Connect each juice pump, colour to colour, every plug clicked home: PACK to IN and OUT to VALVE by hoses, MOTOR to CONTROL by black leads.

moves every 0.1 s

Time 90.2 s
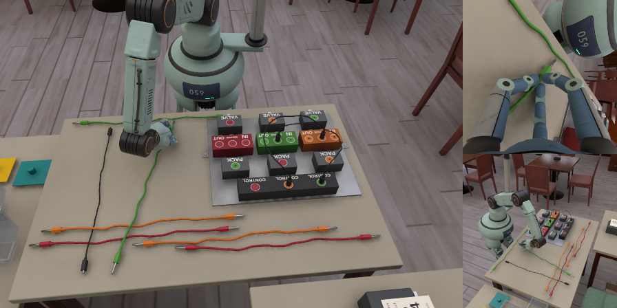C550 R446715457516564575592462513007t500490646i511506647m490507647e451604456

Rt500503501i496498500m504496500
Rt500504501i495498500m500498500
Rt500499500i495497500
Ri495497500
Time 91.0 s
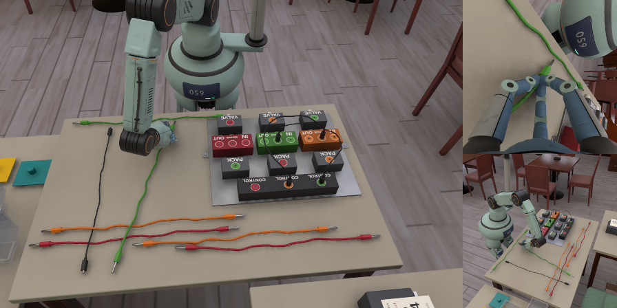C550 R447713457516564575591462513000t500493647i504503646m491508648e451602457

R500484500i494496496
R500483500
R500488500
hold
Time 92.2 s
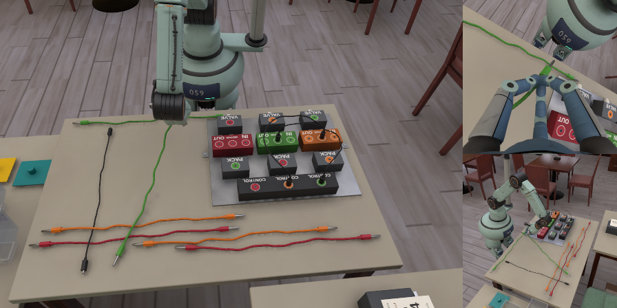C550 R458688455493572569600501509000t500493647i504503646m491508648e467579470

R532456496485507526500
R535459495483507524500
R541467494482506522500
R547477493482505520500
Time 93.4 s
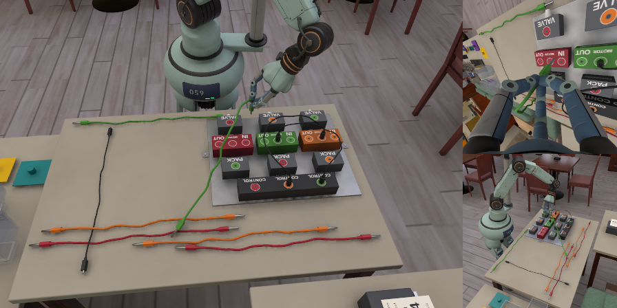C550 R521666444446584503566544439000t500492647i504503646m491508648e502566494

R539519495479513504500
R525532496483514505500
R512536498488512505500
R504532499493508504500
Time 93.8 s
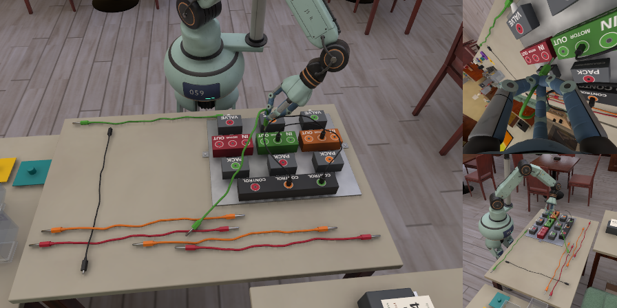C550 R531679443439579494550533420000t500492647i504503646m491508648e515575490

R500524500497503501500
R499516500
R499508501499500500500
hold
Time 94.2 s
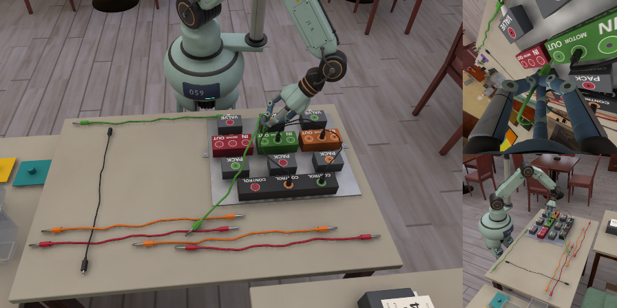C550 R531685443438578493548531418000t500492647i504503646m491508648e518579487

hold
hold
R500502500498500499500
R501503500496500498500
R501504500496500497500
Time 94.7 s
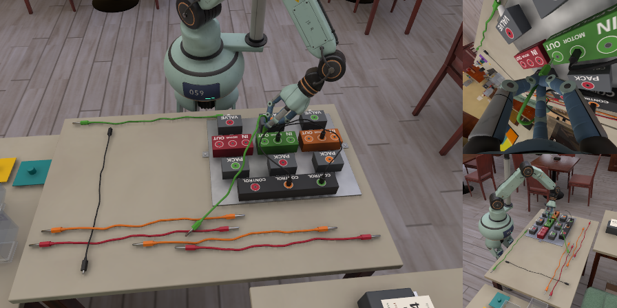C550 R531685443440579491549528417000t500492647i504503646m491508648e518578488

R500505500496500498500
R500505500497500499500
R501504499
R500504499
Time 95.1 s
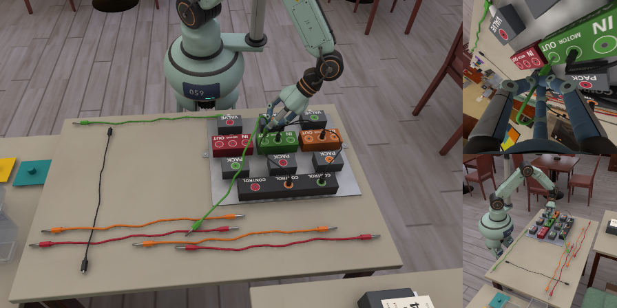C550 R531688443441580488549523416000t500492647i504503645m491508648e518578488

R499504500
R500503500
R500503500
R500504500
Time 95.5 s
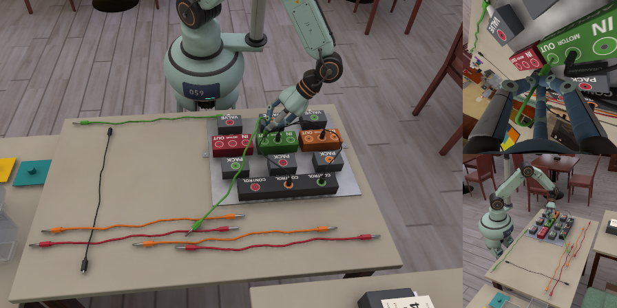C550 R531689443441580488549523416000t500492647i504503645m491508648e519579488

R500505500
R500506500
R500505500
R500503500
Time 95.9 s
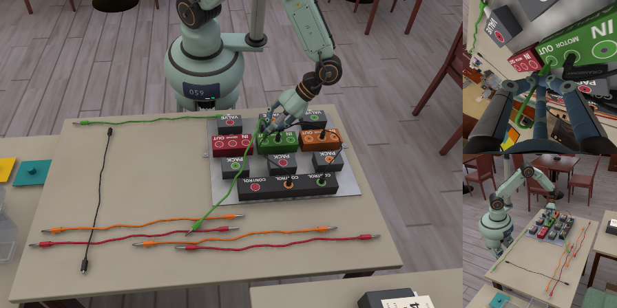C550 R531691443441580488549523416000t500492647i504503645m491508648e519580487

hold
hold
hold
hold
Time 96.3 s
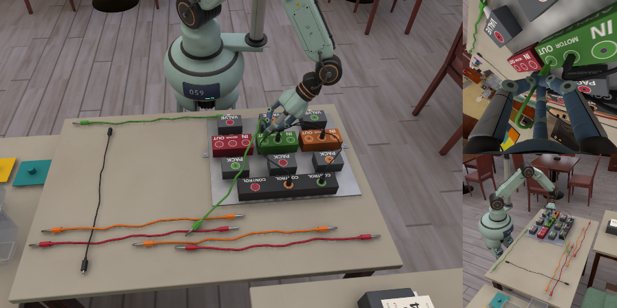C550 R532691443441580488549523416000t500492647i504503645m491508648e519580487

hold
R499502500500500499500
R498501500501500493500t500506497i497497498m506494496
R497500499503500487500t500499498i503501499m501497497
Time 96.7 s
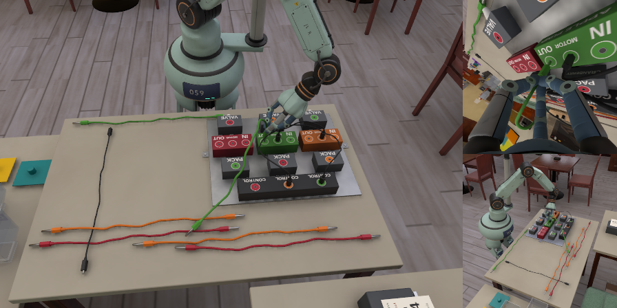C550 R531691443445583488550522416000t500492647i503503645m491507648e518578487

R496500499504500484500t500493499i509504501m496500499
R496500499504500483500t500492500i510505502m495501500
R496500499503500483500t500493501m495501500
R496500499503501483500t500497500
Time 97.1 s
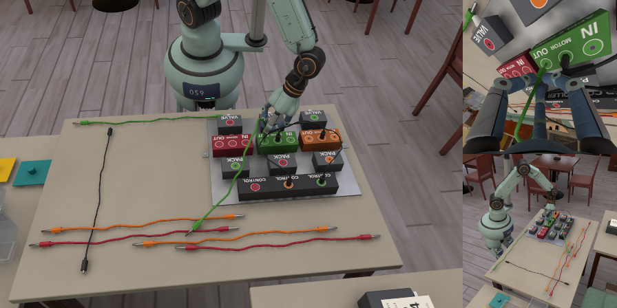C550 R530691442466594493555513417014t500484647i512507646m487508647e507571489

R496500499504500483500m499500500
R496501499504500483500
R496501499503500483500
R497502499503500484500
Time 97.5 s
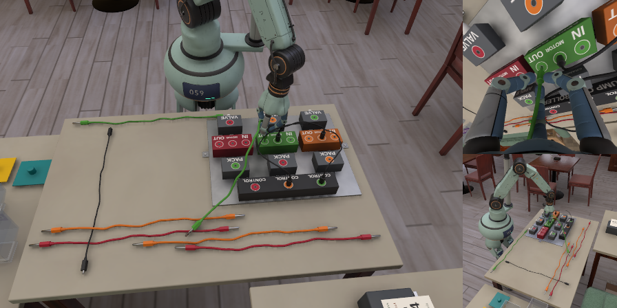C550 R530692442491600498557504418016t500484646i513508647m486508647e498567490

R498501499502500490500
hold
hold
hold
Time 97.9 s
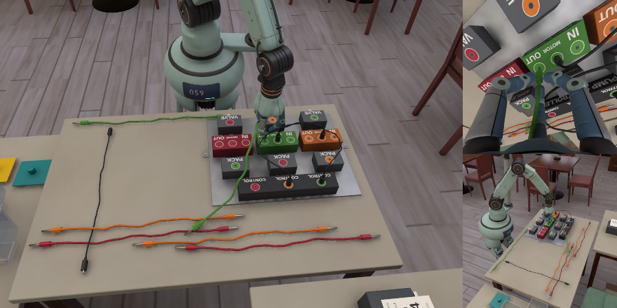C550 R529692442500600500557500418016t500483646i514508647m486508647e495566490

R498500498t500504501i495497500m505497500
R497500497
Rt500505500i495497500m505497500
Rt500506500i495497500m505497500
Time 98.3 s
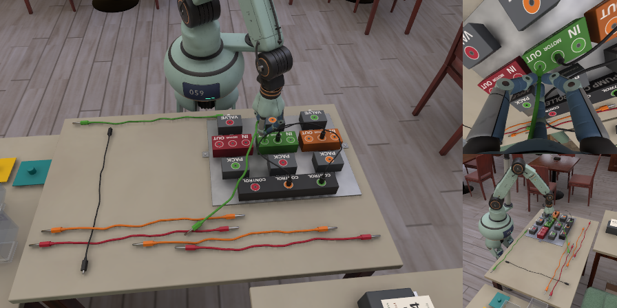C550 R529692441500600500557500418008t500487647i510506647m490506647e495566489

R500501500t500501499i499499499m505497499
R500502500t500506497i492496496m507496496
R500506500t500509496i489493494m511494494
R501510501t500510496i488493494m511494494
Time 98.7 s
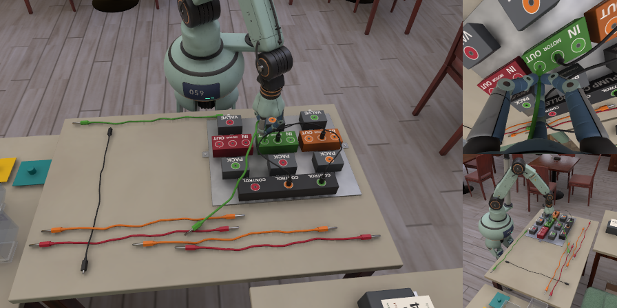C550 R529693441500600500557500418004t500489647i508505647m492505647e495566489

R501514502
R500517502t500510495i488493493m512493493
R500516501t500511495i487493493m512493493
R500519502t500512494i486492492m513493492
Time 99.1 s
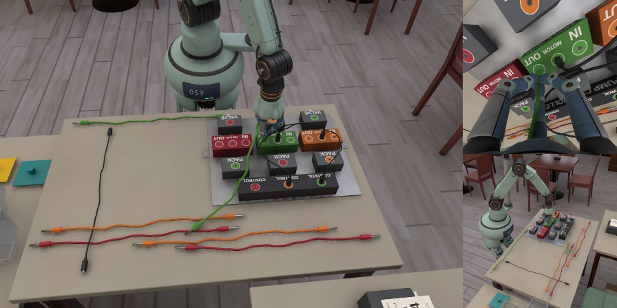C550 R529696442500600500557499418003t500489647i508504646m492504647e497568487

R500519501t500512494i485492492m514493492
R500517501t500513493i484492491m515492491
R500518501t500515492i483491490m516492490
Ri482491489m517492489
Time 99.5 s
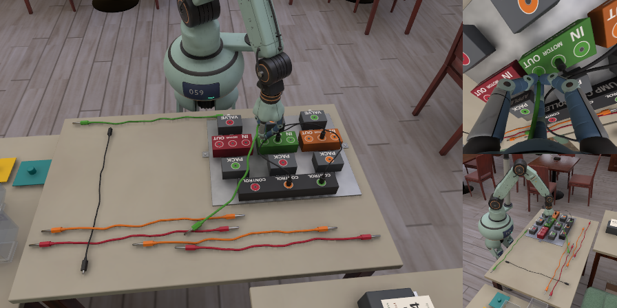C550 R529698442501600499557499418003t500489647i508503646m492503646e497569486

Rt500516492i481491489m518491489
Rt500517491i480490488m519491488
R499517501
R499512501t500512494i486493492m513494492
R499507501t500502498i498500498m502501498
R499503501t500494500i507505501m493505501
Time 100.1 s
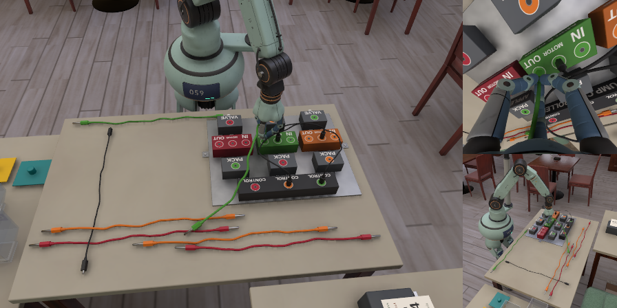C550 R529698442500600500557499418004t500489646i508504645m492504645e497569487

R500499500t500493500i508505501m492506501
R500491500t500493500i509505501m492505501
R500483500t500497500i504503501m496503501
R500475500499498500500t500499500i501501500m499501500
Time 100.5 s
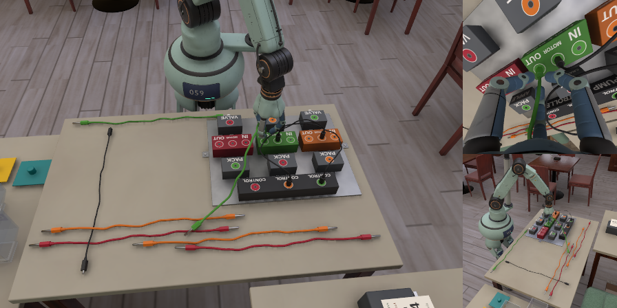C550 R529693442500600500557500418021t500481647i516509647m484509647e496567489

R500469500498496500500t500501500
R500471500497489501500m501499500
R500475500496482502500
R499476498494476503500
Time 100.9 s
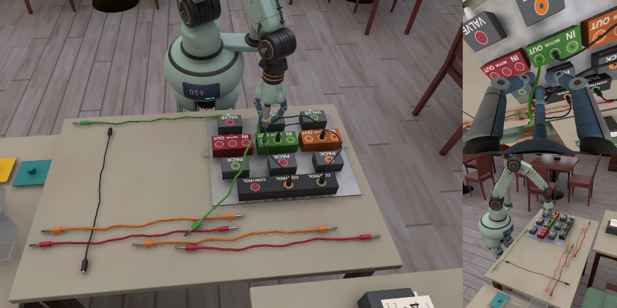C550 R529680442499600494573497432020t500482646i516509646m485509647e492561496

R497475496493472504500
R492478490493470506500
R488483483494470508500
R484490476496471510500
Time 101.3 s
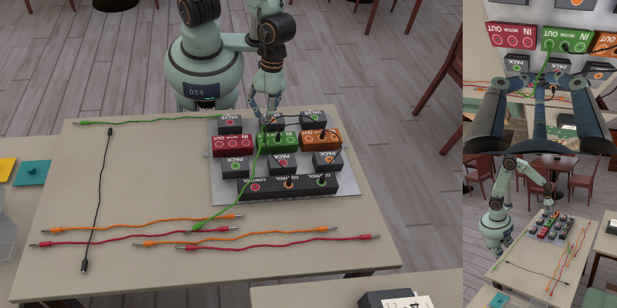C550 R526672437496599484594498466020t500482646i516509646m485509647e488557502

R482497473497471512500
R482501473498471513500
R482501473499471514500
R481501473500472514500
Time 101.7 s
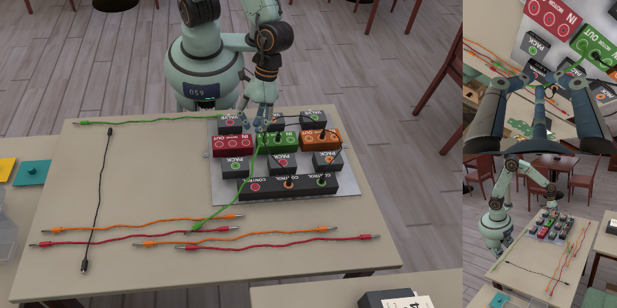C550 R517671423485596476597519514020t500482646i516509646m485509647e489560498

R481501473500472515500
R482502473501472516500
R482502473501473516500
R482502472502473516500
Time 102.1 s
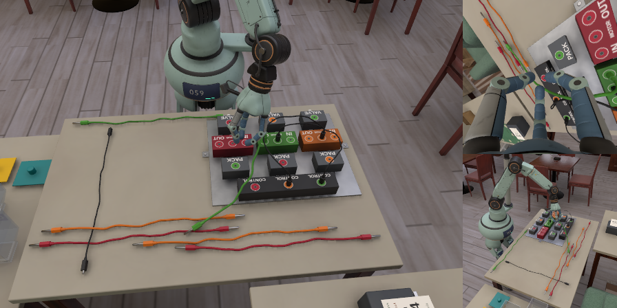C550 R508672411474592469576539552020t500482646i516509646m485509647e490563492

R482501473503473516500
R482502473504474517500
R482501473505474518500
R481502473505474518500
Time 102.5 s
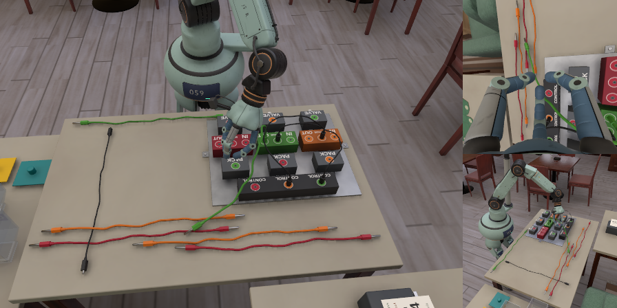C550 R500672398464586463537549579020t500482646i516509646m485509647e491568486

R482502474505475518500
R482502474506476519500
R482502473507476520500
R482506474509476520500
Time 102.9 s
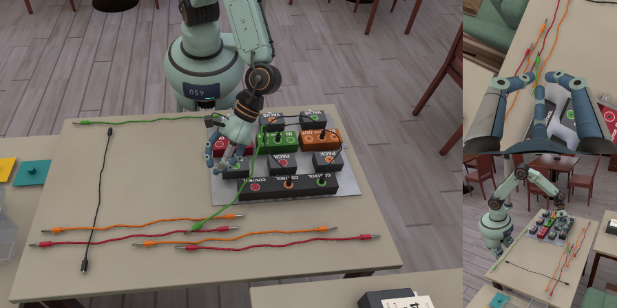C550 R492673386455578457491544589020t500482646i516509646m485509647e492573479

R483510476510477520500
R486516480510478520500
R490521484512478519500
R494525490513479519500
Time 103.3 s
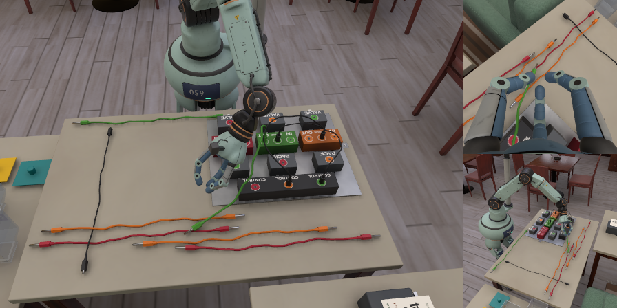C550 R486680378448572454451519585020t500482646i516509646m485509647e493581471

R496527494514479519500
R498528497515479519500
R499527498515479518500
R500525499514480516500
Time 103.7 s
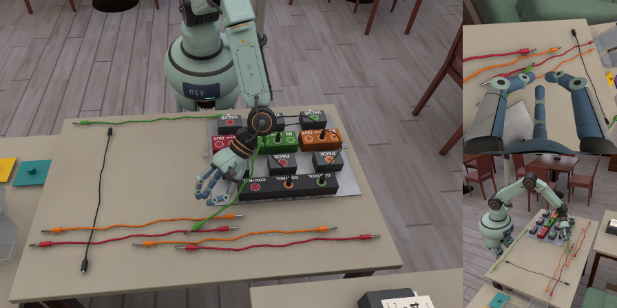C550 R485691377443567453428488569020t500482646i516509646m485509647e496590465

R500523500513483515500
R500523500511486512500
R500522500508490509500
R499519500504495505500
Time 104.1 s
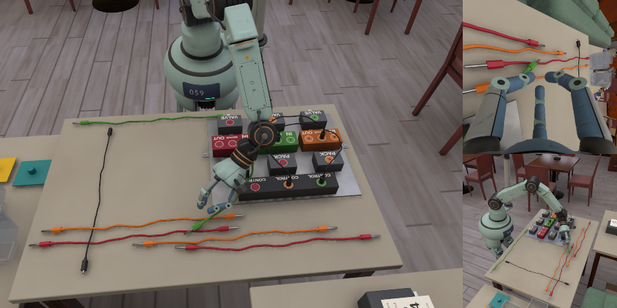C550 R485702376441564451420462547020t500482646i516509646m485509647e498597461

R500516500502498502500
R500509500
hold
hold
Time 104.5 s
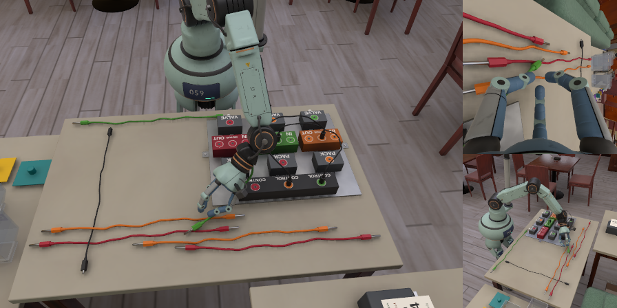C550 R485705376441564451420461546020t500482646i516509646m485509647e499600460

R500500500497506493500
R499500499494512487500
R499500498493515483500
R499500499493516481500
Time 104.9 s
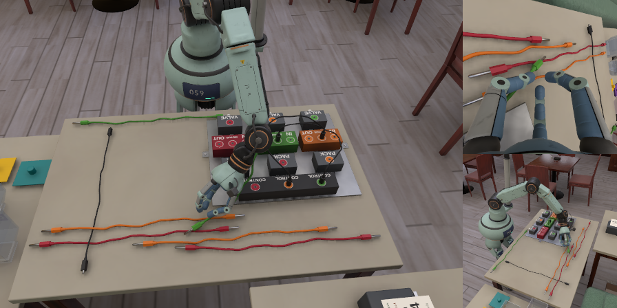C550 R485705376445570455423478560020t500482646i516509646m485509647e497599460

R499500499492518480500
R499500499492520479500
R499500499492522479500
R499500499492522479500
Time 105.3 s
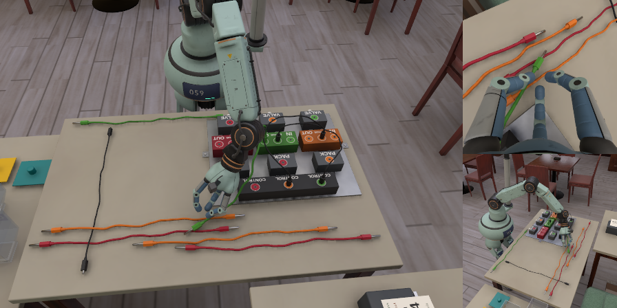C550 R485706376458582461446512583020t500482646i516509646m485509647e492596460

R499500499492522479500
R498500499492522479500
R499500499493523480500
R499501499493523480500
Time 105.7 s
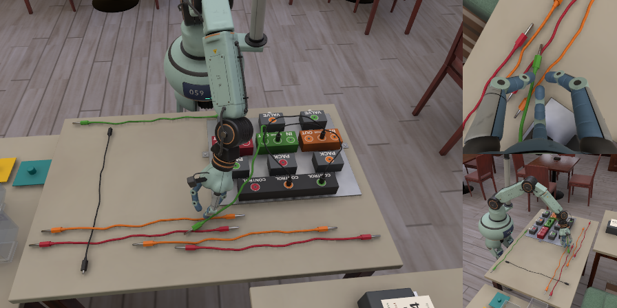C550 R485706375472589464485533593020t500482646i516509646m485509647e487593461

R499501499493523480500
R498501500494523481500
R499501500494523481500
R499501500494524481500
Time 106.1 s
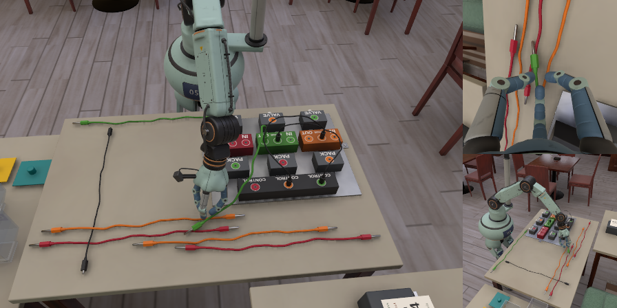C550 R484707375484591463523540589020t500482646i516509646m485509647e483591461

R499501500495525481500
R499501500495525482500
R499501499495524482500
R499500499495525482500
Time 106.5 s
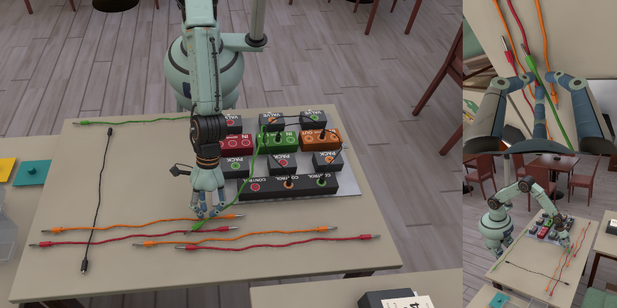C550 R484707375496591459569532565020t500482646i516509646m485509647e479590462

R499501500496525483500
R500501500496525483500
R499502500496526483500
R499502500496526483500
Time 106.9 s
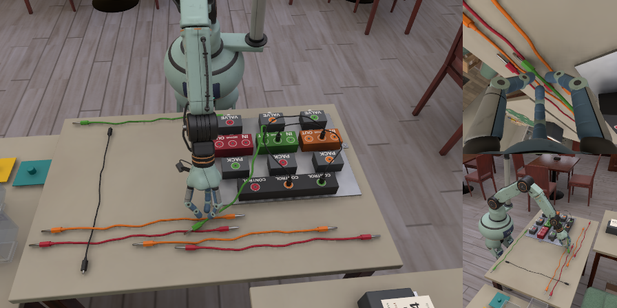C550 R484707374503589454594513531020t500482646i516509646m485509647e477589462

R500501500496525483500
R500501500496526483500
R500501500496526484500
R501501500496526485500
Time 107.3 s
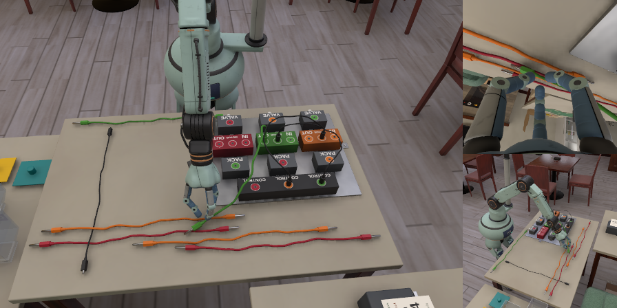C550 R484708374505585448600492497020t500482646i516509646m485509647e476588462

R501501500496527484500
R501501500496526484500
R501502499495526485500
R500502499495526485500
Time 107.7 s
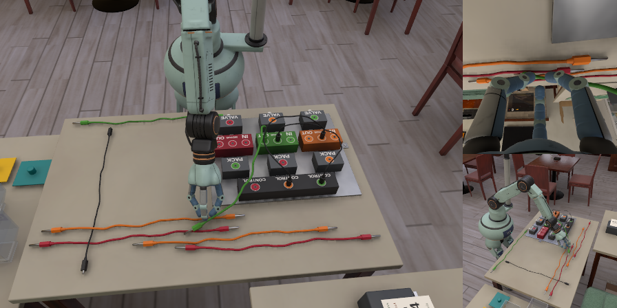C550 R484708374502580440582465455020t500482646i516509646m485509647e477588462

R500501500495527485500
R500501500495527485500
R501502500494526486500
R501502499494527486500
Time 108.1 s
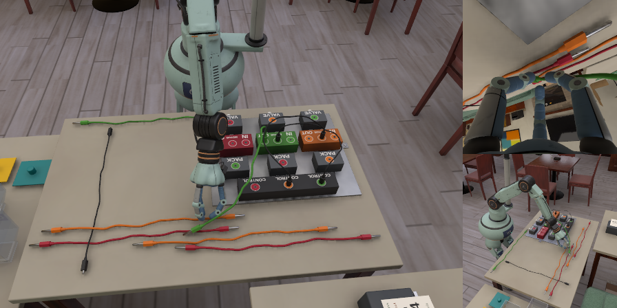C550 R484709374493575434548445432020t500482646i516509646m485509647e480589462

R501501499494527486500
R501501500493527486500
R500501500492527487500
R501502499492527487500
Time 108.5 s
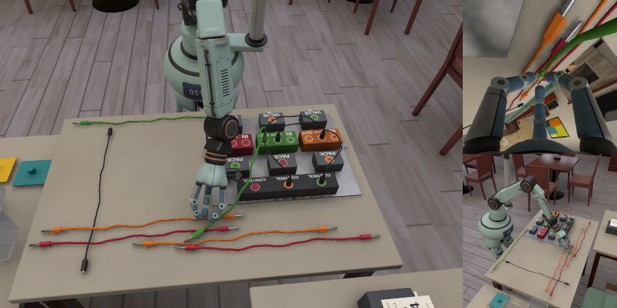C550 R484709373481571432505431427020t500482646i516509646m485509647e484591461

R501502499492527487500
R501501499491527487500
R501501499490527488500
R501502499490527488500
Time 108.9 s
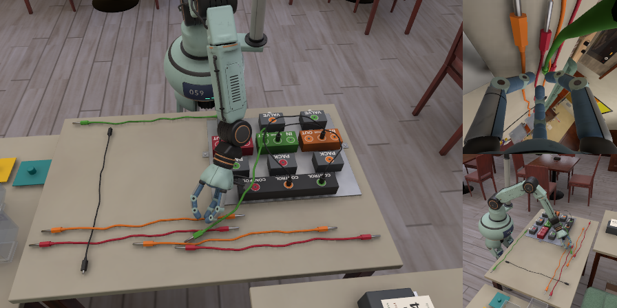C550 R484710373467567433463426444020t500482646i516509646m485509647e490595460

R501502499490526488500
R501501499489526489500
R501501499489527489500
R501502499489525490500
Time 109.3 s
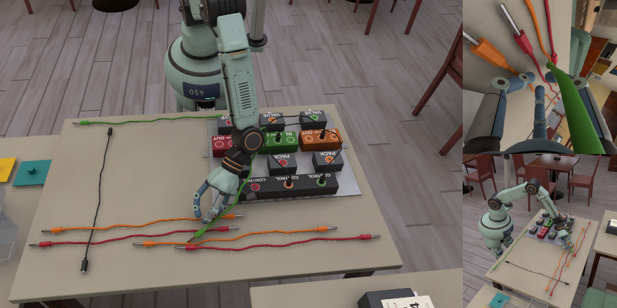C550 R484710372452564439433429478020t500482646i516509646m485509647e495600459

R501501500493515494500
hold
hold
R500500500500500500500
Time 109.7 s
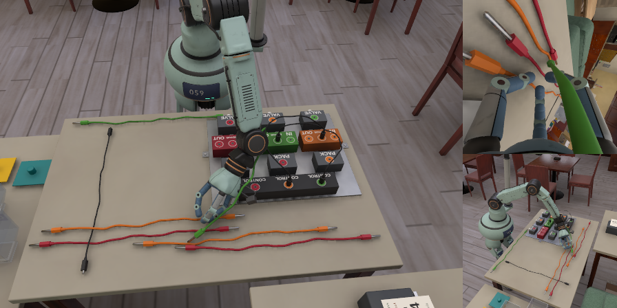C550 R484710373449563441429430486020t500482646i516509646m485509647e496602458

R500500499499502499500
R500500499495511495500
R501501499490521491500
R501501498488526490500
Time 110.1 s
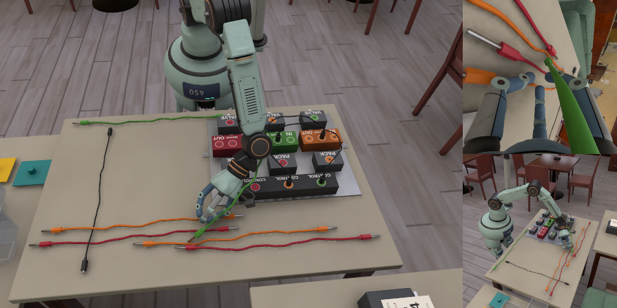C550 R484710372443562446423437509020t500482646i516509646m485509647e498604457

R501502499488526490500
R500501499488525489500
R500501499488524490500
R500501499489522492500
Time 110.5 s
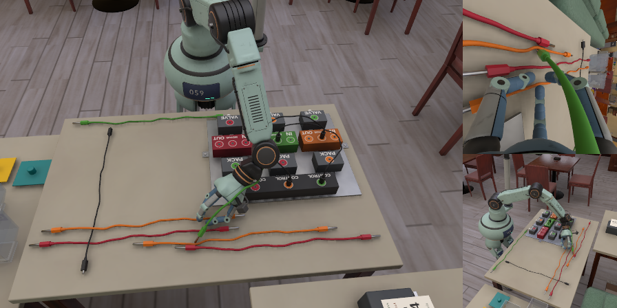C550 R484711372435563458425454548020t500482646i516509646m485509647e500610456

R501502499492518493500
R501504499495510495500
R500506499
R499505499500501500500
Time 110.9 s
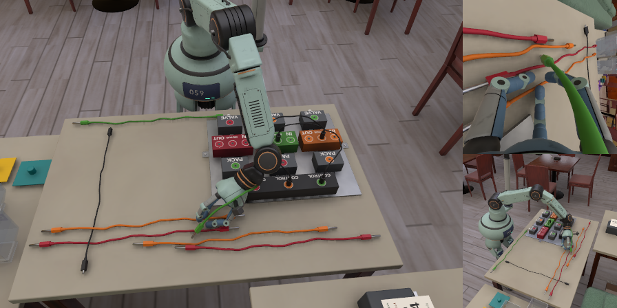C550 R484713372433564463430462560020t500482646i516509646m485509647e501614454

hold
hold
hold
hold
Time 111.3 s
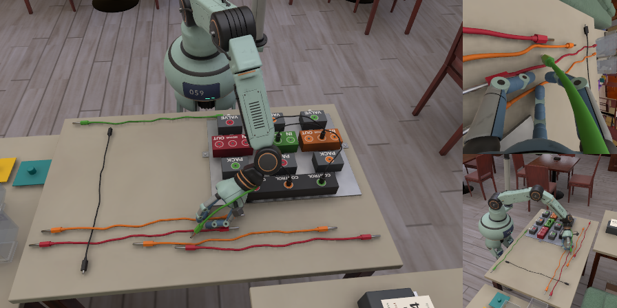C550 R484713372433564463430462561019t500482646i516509646m485509646e501615454

Rt500505500i496497500m504498500
R500501500
Rt500505500i496497500m504498500
R500501500t500505500i496498500m504497500
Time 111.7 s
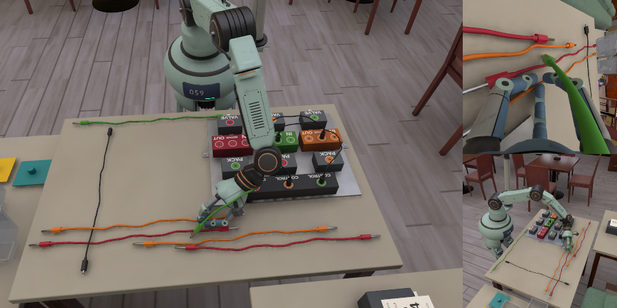C550 R484713372433564463430462561009t500488647i512507647m489507647e501615454

R500501500t500505500i496498500m504497500
Rt500505500i496498500m504497500
Rt500505500i495497500m505497500
Rt500505500i495497500m505497500
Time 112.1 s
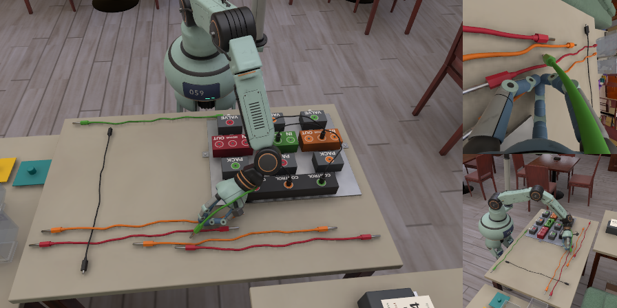C550 R484714372433564463430462560001t500493647i508505647m493504647e501615454

R500498500t500506499i495497499m506497499
R500495500t500507499i494496499m507496499
R500491500i493496498
R500488500t500507497i492495496m508495496
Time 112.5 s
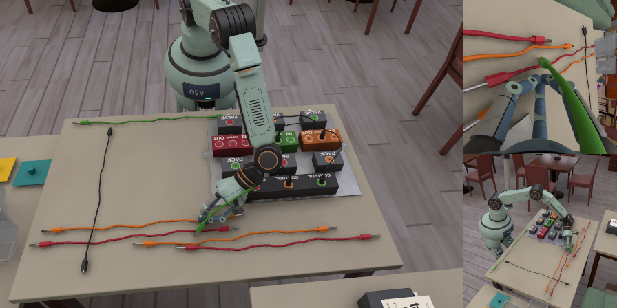C550 R484711372433564463430462560000t500494649i507504649m494504650e501614455

R500484499t500513493i485491491m516490490
R500483499t500502498i497498498m503498497
R499488500t500502498i497498498
Rt500501498
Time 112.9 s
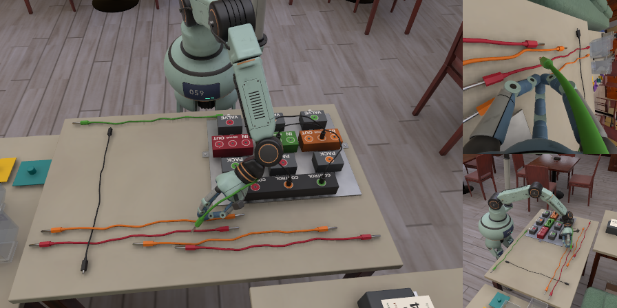C550 R484705372433564463430462560000t500493648i507504649m493505649e501609456

Rt500502498m503498498
Rt500503498i496497497m504497497
Rt500505498i494497497m505496497
Ri494496497m506496497
